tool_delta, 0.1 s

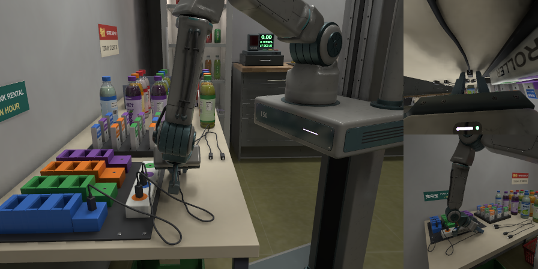R -67 341 767, -6 65 76, -100 0 -7, 25. Base. Camera 357, 0 30 95, 100 0 0

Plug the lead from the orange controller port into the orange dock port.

R500500499500500500475 B500500500
